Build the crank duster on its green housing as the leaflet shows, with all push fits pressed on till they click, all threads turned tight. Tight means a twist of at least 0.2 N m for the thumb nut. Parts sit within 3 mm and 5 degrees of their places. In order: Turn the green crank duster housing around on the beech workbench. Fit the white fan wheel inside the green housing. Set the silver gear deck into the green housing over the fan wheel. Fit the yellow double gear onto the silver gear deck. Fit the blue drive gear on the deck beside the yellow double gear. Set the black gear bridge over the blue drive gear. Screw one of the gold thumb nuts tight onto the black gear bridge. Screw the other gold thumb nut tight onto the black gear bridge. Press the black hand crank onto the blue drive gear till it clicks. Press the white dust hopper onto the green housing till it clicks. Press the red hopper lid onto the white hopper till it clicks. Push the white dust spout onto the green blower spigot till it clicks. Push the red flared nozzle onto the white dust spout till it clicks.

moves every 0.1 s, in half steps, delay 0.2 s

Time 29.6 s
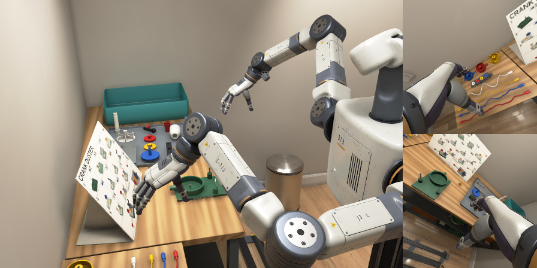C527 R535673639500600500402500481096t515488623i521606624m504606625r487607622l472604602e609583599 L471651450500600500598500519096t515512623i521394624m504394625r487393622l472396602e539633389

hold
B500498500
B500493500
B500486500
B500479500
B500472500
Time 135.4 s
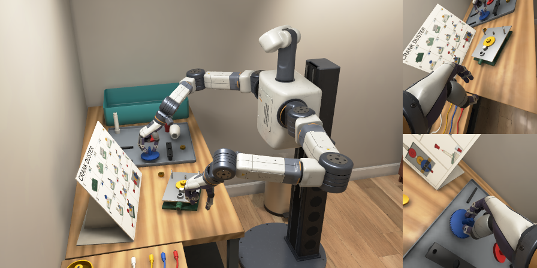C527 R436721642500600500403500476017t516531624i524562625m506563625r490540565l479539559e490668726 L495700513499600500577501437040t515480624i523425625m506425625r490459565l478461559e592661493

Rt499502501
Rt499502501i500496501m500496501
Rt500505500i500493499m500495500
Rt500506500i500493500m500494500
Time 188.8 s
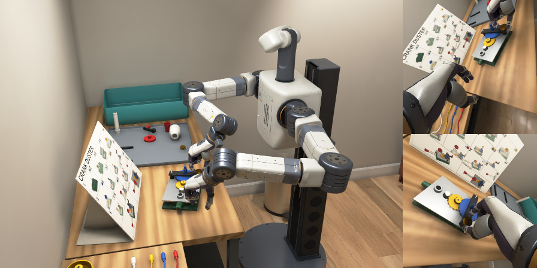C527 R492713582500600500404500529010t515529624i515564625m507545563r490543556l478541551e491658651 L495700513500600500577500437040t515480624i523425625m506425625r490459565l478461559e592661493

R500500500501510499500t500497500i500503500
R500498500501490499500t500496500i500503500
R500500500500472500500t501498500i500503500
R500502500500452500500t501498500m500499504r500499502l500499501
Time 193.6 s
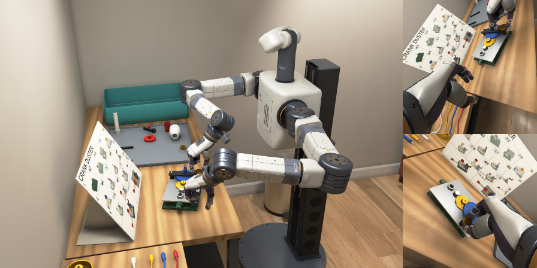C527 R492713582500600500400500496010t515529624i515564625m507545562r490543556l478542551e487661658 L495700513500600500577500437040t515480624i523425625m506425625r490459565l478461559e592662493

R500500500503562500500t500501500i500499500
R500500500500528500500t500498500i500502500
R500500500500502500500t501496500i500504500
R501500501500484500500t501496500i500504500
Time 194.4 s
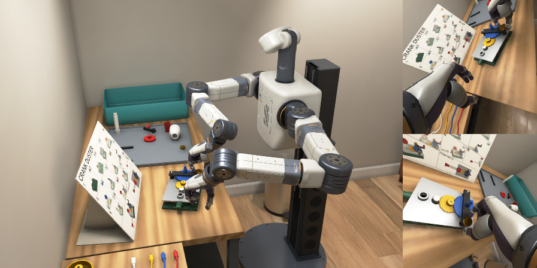C527 R492712581499600500407499537018t515524625i515569625m507545563r490543556l478542551e490656652 L494700513499600500577501437040t515480624i523425625m506425625r490459565l478461559e592662493

R499500501500390497500m500500504r500499504
R500500500499388499500r500500502l500500503
R500500500497388500500m500500502r500500502l500500502
R501500501497394500500m500500502l500500502
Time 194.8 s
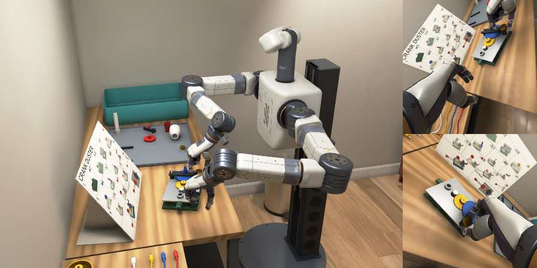C527 R492713582500600501407501463018t515524625i515569625m507544570r490541563l479539557e484656670 L494700513499600500577501437040t515480624i523425625m506425625r490459565l478461559e592662493

R500500500499402499500r500500502l501499502
R499498499499406499500m499500502r500500502
R499500499499412499500m499500502r500499501
R499500499499420499500r500499501
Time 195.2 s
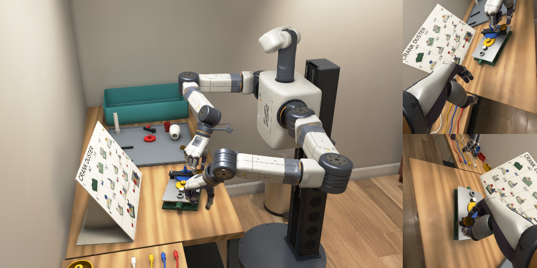C527 R492713582500600501458500409018t515524625i515569625m507544572r490541565l479539559e482659686 L494700513499600500577501437040t515480624i523425625m506425625r490459565l478461559e592662493

R499500499499420499500m500500502
R497500500500420500500
R500500500500418500500
R501500499500410500500
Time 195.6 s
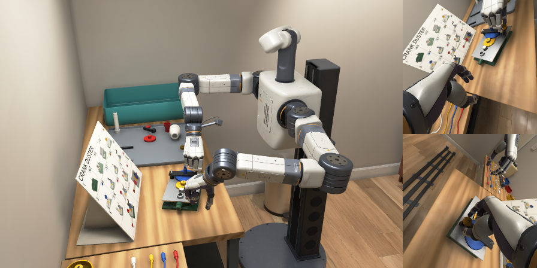C527 R492712582500600500518500402018t515524625i515570625m506543574r490540566l479539559e482664686 L495700513499600500577501437040t515480624i523425625m506425625r490459565l478461559e592662493

R500500500500398500500
R500500500499410499500t500506500i500496500
R501500499499444499500
R500500500500476500500i500496500
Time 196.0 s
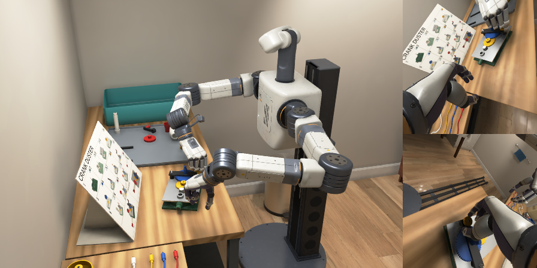C527 R492712582500600500575500434018t515524625i515569625m506544574r490540566l479539559e484671673 L494700513500600500577500437040t515480624i523425625m506425625r490459565l478461559e592662493

R499500501501498501500t500501500i500495500
R500500500501518501500
R500500500501534501500t500505499i500496499
R499502501499558501500t501511497i501493497m500500497r500500497l500501498e489494553
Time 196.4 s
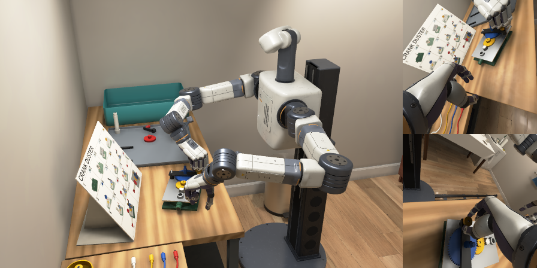C527 R492712582501600500584499446012t515528625i515566626m506544574r490540566l479539559e484672671 L494700513499600500577500437040t515480624i523425625m506425625r490459565l478461559e592662493

R499502501499584501500t502515496i502489496l501500497
R499500501500594500500m500500497r500500497e490452567
R500498500499588499500i501488497m500500497r500500497l501500498 Le500500500
R501500499499582499500t502512497m500500497r500500497l500500498e497440533
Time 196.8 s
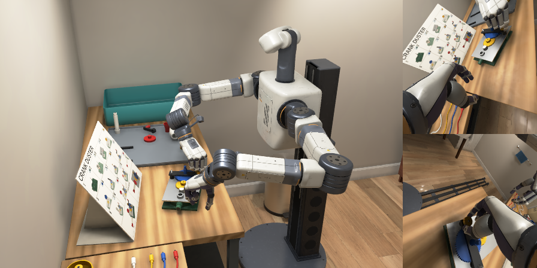C527 R492713582500600500549500413009t515530624i516565625m506544572r490540564l479539557e482667684 L494700513499600500577501437040t515480624i523425625m506425625r490459565l478461559e592661493

R501500499500582500500m500500497r500500497l500500498e499466513
R500500500500582500500m500500497r500500497l500500498e499512499
R500500500500584500500e501528484 Le500502500
R499500499500592500500m500500497r500501497l500501498
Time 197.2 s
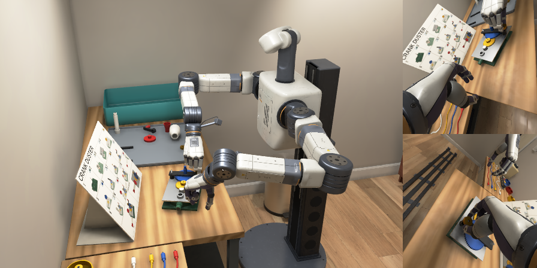C527 R492713582500600500490500401009t515530624i515565625m506544568r491540560l479539555e481661687 L494700513499600500577501437040t515480624i523425625m506425625r490459565l478461559e592662493

R499500499500600500500
R499500499500608500500m500500497l500501498
R499500499500612500500
R499500499501612501500m500501498r499501499l500501499e525502397
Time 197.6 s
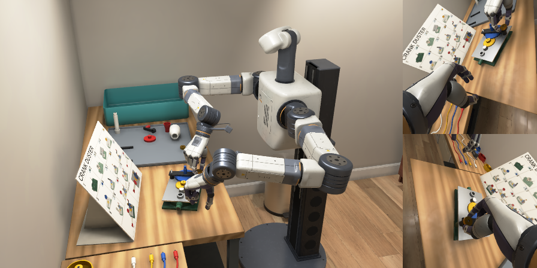C527 R492713582500600500429500430009t515530624i515565625m506544565r491541557l479540552e482663676 L495700513499600500577501437040t515480624i523425625m506425625r490459565l478461559e592662493

R499500499503610500500e530490397
R500500500503612500500e536476402 Le501500501
R500500500503610500500t501511497i501490497r500501500e541464409
R500500500503582500500t501505499i501496499e532476437
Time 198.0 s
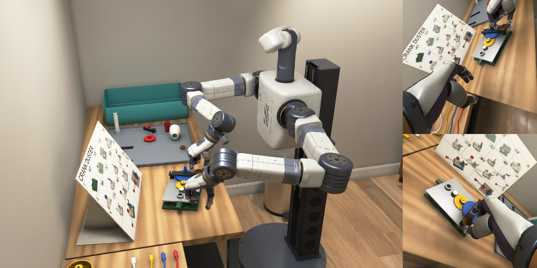C527 R492713582500600499400500504010t515529624i515564625m506545563r490541556l478541551e488661656 L495700513500600500577500437040t515480624i523425625m506425625r490459565l478461559e592662493

R500498500501548501500t500499500i500501500r500499500
Rt501497500i500503500r500499500
R500500500501496499500t501496500i500504500
R500500500501476499500t501497500
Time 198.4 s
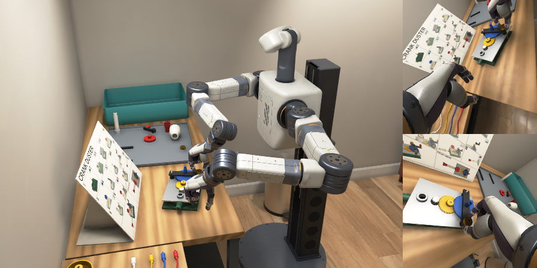C527 R492712581499600500414499552012t514528625i515566625m506545563r490541557l478541551e492658647 L495700513500600500577500437040t515480624i523425625m506425625r490459565l478461559e592662493

R500500500500460500500t500497500m500499502r500500501l500499501
R500500500500434500500m500499506r500499502l500499503e478478548
R499502501499406499500t500499500m500498507r500500505
R500500503499394499500m500499507r500499504l501499506e464508592
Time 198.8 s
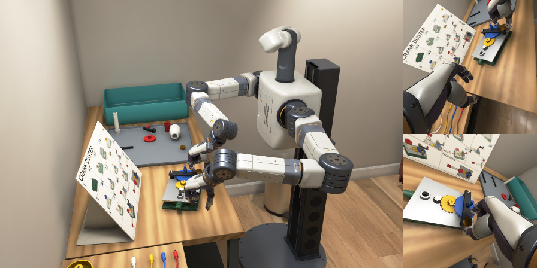C527 R492713581499600500405499532017t515524625i515569625m506544564r490541557l478541552e490656653 L495700513500600500577501437040t515480624i523425625m506425625r490459565l478461559e592662493

R500500503500390500500m500500505
R500500500500388500500r500500502
R500500500500390500500r500500502l500500502e482502593
R500500500499396499500m500500502r500500502
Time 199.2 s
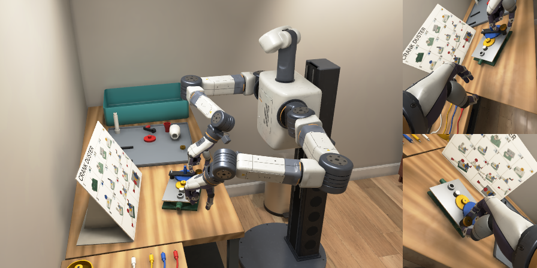C527 R492713582500600500410500456018t515523625i515570625m506543572r490540562l479539558e483657673 L494700513499600500577501437040t515480624i523425625m506425625r490459565l478461559e592662493

R500498500499402499500r500500502
R499498499499410499500r500500502
R499500499499416499500r500500502
R499500499500420497500m500501500
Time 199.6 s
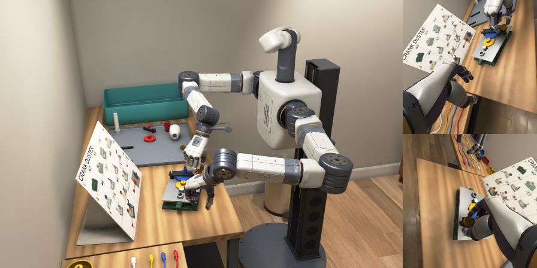C527 R492713582499600501465500406018t515523625i515570625m506543574r490540564l479539559e482658686 L494700513499600500577501437040t515480624i523425625m506425625r490459565l478461559e592662493

R499500499499422499500
R499500499499418499500
R500502500500416500500
R500500500500406500500
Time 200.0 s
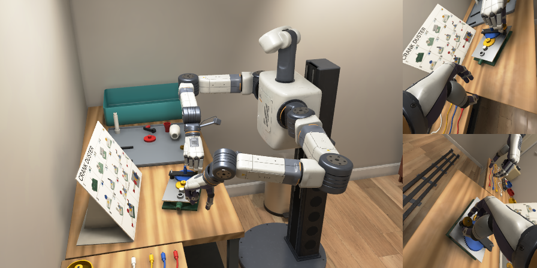C527 R492713582500600500523500403018t515523625i515570625m506544574r490540566l479539559e482665685 L494700513499600500577501437040t515480624i523425625m506425625r490459565l478461559e592662493

R500500500500400500500t500506500i500496500
R501500499500422500500
R501500499500456500500t500506500i500495500
R500500500500480500500t500501500i500495500
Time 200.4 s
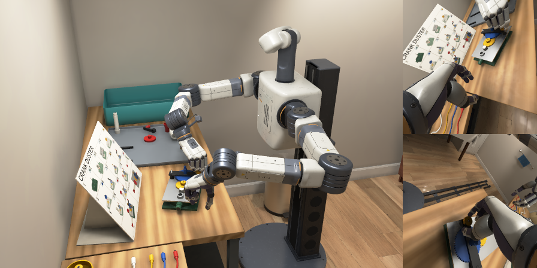C527 R492713582501600500579500438014t515526625i515568625m506544574r490540566l479539559e484671672 L494700513500600500577500437040t515480624i523425625m506425625r490459565l478461559e592662493

Ri500499500
Rt500506498i500495498
Rt501512497i501491497m500500497r500500498l500500498
Rt501514496i502488496r500500497l501500497
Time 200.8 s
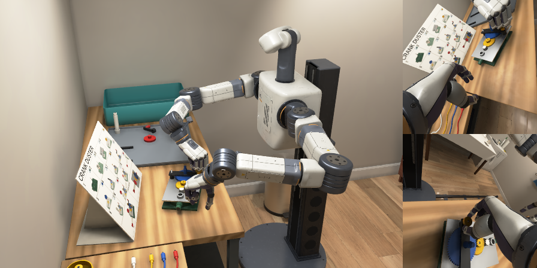C527 R492713581501600500586499450011t515529624i515565625m507544573r490540565l479539559e484671669 L494700513499600500577501437040t515480624i523425625m506425625r490459565l478461559e592662493

R500500500500506500500i502488497m500500497
R501500501500512500500m500500497r500500497l501501498
R501500501500526500500m500500497r500500497l500500498
R500500500500542500500m500500497l500500498
R500500500500568503500m500500497r500500497l500500498e488482557
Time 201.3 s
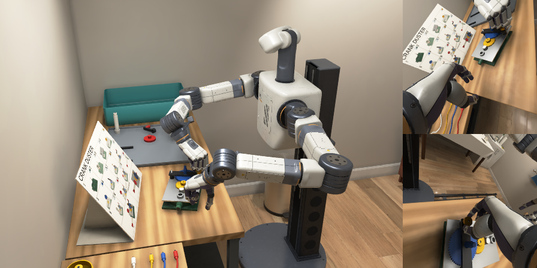C527 R492713582501600500581500441010t514529624i515565625m507544569r490540561l479540556e484672672 L494700513500600500577501437040t515480624i523425625m506425625r490459565l478461559e592662493

R500500500500590503500e487458570
R500500500499594499500m500500497r500501497l500501498
R500500500499586499500e496442543
R500500500500580500500m500500497l500501498e499446518
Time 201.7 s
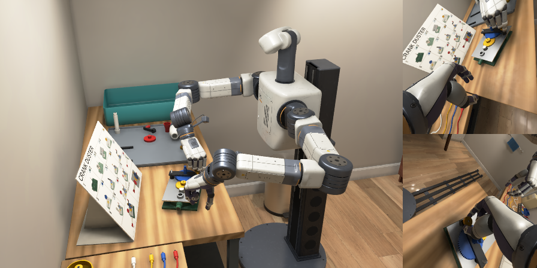C527 R492713582500600500535500406010t514529624i515565625m507544566r490540559l479540553e482665685 L495700513499600500577501437040t515480624i523425625m506425625r490459565l478461559e592663493

R500500500500580500500m500501498r499501499e499492510
R500500500499582499500e500528497 Le499500499
R500500500499588499500
R500500500500596500500t503512497r500502499l500501499
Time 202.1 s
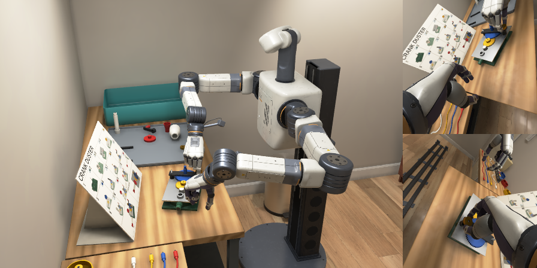C527 R492713582500600500477500403010t514530624i515565625m507545563r490541557l478541551e481662687 L495700513500600500577501437040t515480624i523425625m506425625r490459565l478461559e592662493

R499500499501604501500
R499500499501610501500
R499500499500612500500
R499500499501612499500e526502399
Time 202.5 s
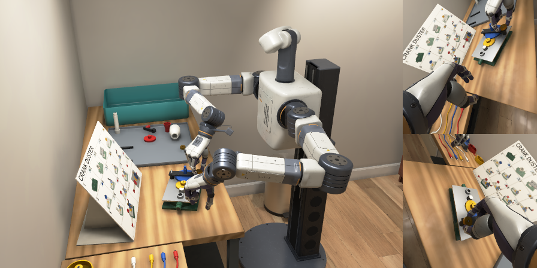C527 R492713582500600499417500444010t515529624i515565625m507545563r490543556l478542551e483662675 L495700513499600500577500437040t515480624i523425625m506425625r490459565l478461559e592662493

R500500500503612500500e532488398
R500500500503612500500e539474402 Le500498500
R500500500503602500500t502509498i501493498e538468418
R500500500503570500500t501502500i500498500
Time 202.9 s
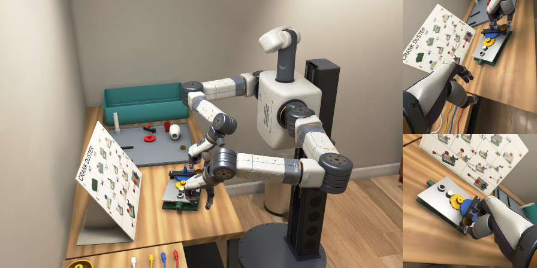C527 R492713582500600499402500521011t514529624i515564625m507545563r490543556l478542551e489660655 L495700513500600500577500437040t515480624i523425625m506425625r490459565l478461559e592662493

R500500500503536500500t501499500i500501500e516496471
R501500501501508499500t501497500i500503500
R501500501501490499500t501496500i500504500
R500500500500472500500
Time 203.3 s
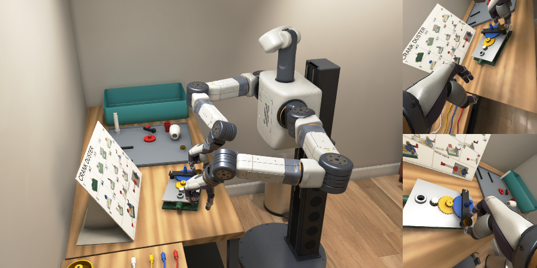C527 R492713582499600500414500551014t514527625i516566625m507545563r490543556l478542551e492658648 L494701513500600500577500437040t515480624i523425625m506425625r490459565l478461559e592662493

R500500500500450500500m500499503r500499502l500499502
R499500501500422500500m500499505r500500503l500498503e475472556
R500500500501400499500m500499505r500500503l500498503e467496576
R500500500500390500500m500500504r500500503l500500503
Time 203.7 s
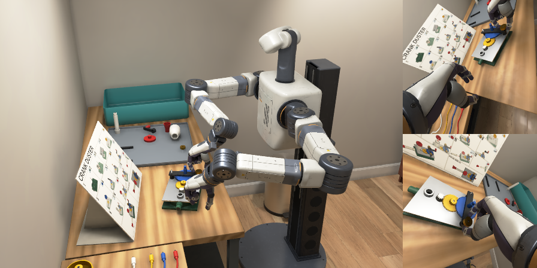C527 R492713581500600500402500517018t515524625i515569625m507544566r490542558l478541552e489655655 L494700513499600500577501437040t515480624i523425625m506425625r490459565l478461559e592662493

R499502501499390499500m500500504r500500503l500500503
R499500501499390499500m500500504
R501500501499392499500r500500502
R500500500499400499500m499500502r500500502l501500502
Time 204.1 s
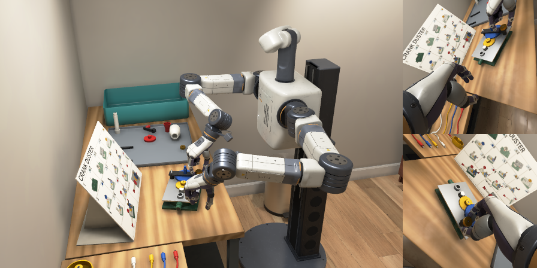C527 R492713582500600501420500440018t515524625i515569625m507544571r490542561l478540556e483656675 L494700513499600500577501437040t515480624i523425625m506425625r490459565l478461559e592662493

R500500500499406499500m499500502e495504558
R499498499499412499500r500500502
R499498499499418499500l500500501
R499500499499420499500r500499501
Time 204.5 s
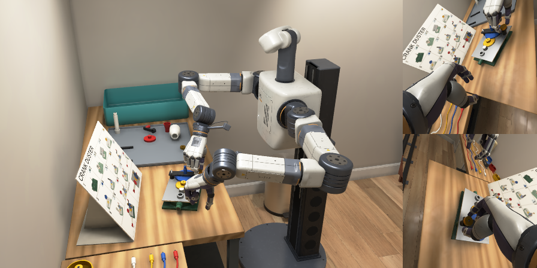C527 R492713582499600500478500403018t515524625i516569626m506544573r490542563l478540558e482658687 L494700513499600500577501437040t515480624i523425625m506425625r490459565l478461559e592662493

R497502500499420499500r500499501l500499501
R499500499500418500500e503556470
R499500499500414500500r500499501
R501502499500402500500l501500501
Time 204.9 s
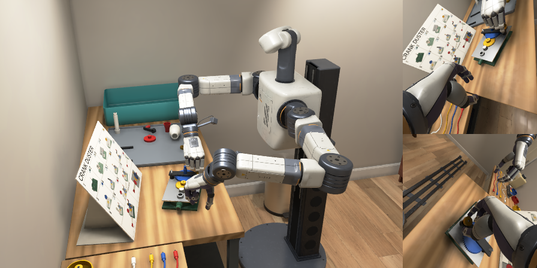C527 R492713582500600500536500407018t515524625i516569626m506544574r490541565l478540559e482666685 L494700513499600500577500437040t515480624i523425625m506425625r490459565l478461559e592662493

R501500499500394500500r500499501
R501500499500388500500e520486396
R500500500500402500500e522466406
R499500499501434501500
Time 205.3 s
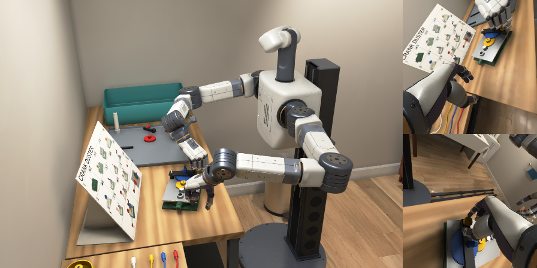C527 R492713582501600500590499457017t515524625i516570626m506544574r490540566l479539560e485670667 L494700513500600500577500437040t515480624i523425625m506425625r490459565l478461559e592662493

R499500499501466501500
hold
hold
hold
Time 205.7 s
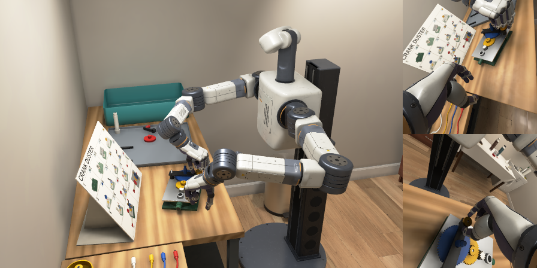C527 R492713581501600500599499488018t515524625i516570626m506544574r490540566l479540560e488667658 L494700513499600500577501437040t515480624i523425625m506425625r490459565l478461559e592662493

R500500500
Rt500506500i499495500
hold
Rt500506500i500494500
Ri500494500
Rt501506498i501493498l500500499
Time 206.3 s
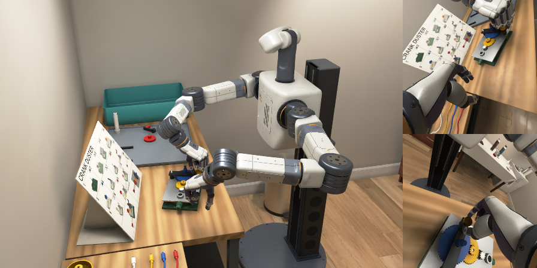C527 R492713582500600500599500487012t515528625i515566626m506544574r490540566l479540560e487667658 L494700513500600500577501437040t515480624i523425625m506425625r490459565l478461559e592662493

Rt501514495i502486495m500500497r500500497l500500497
Rt502521493i503480492
Rm500500497r500500497
R500500500500504500500m500500497r500500497l501501498
R500500500500512500500m500500497l501501498
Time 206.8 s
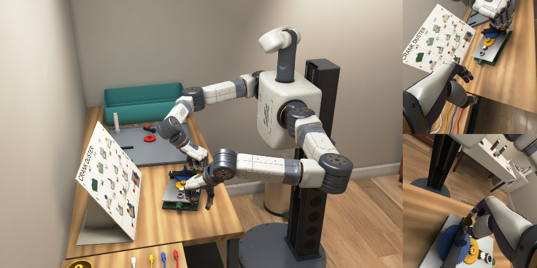C527 R492713581500600500599500487009t515530624i515564625m506544571r490540563l479540557e487667658 L494700513500600500577501437040t515480624i523425625m506425625r490459565l478461559e592662493

R501500501499520501500m500500497r500500497l501501498
R501500501499524501500m500500497r500500497l500500498
R500500500499520499500
Rt504520494m500500497r500501497l500500498
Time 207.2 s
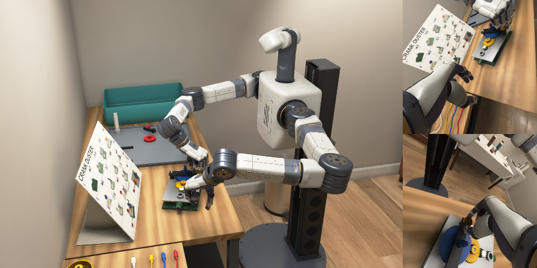C527 R492713582500600500597500477009t514529624i515564625m506544568r490540560l479541555e486668662 L494700513499600500577501437040t515480624i523425625m506425625r490459565l478461559e592662493

hold
R500500500t505520494m500500497l500501498
hold
R500500500500506500500t506528490i505475490m500501499r499501499
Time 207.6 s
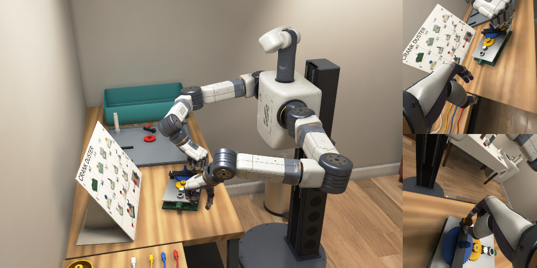C527 R492713582500600500596499471009t513529624i515564625m506544565r490541557l479541552e486668663 L494700513499600500577501437040t515480624i523425625m506425625r490459565l478461559e592662493

R500500500500522500500t507536484i507467484
R501500501500534500500t507536483i504466483r499502499e488494533
R503498503500538500500t510536483i499466482
R500498500500532500500t512536483i504466483
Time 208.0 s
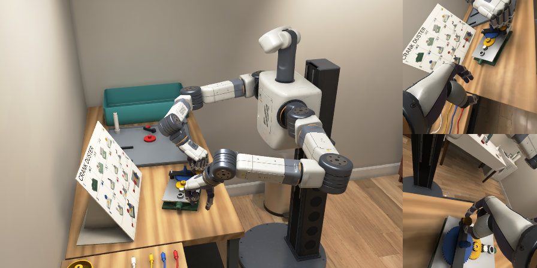C527 R492713581500600500592500461008t511531624i520563625m506545563r490542556l478541551e484668667 L494701512500600500577501437040t515480624i523425625m506425625r490459565l478461559e592662493

R499498499500518500500
hold
hold
R500500500500516500500
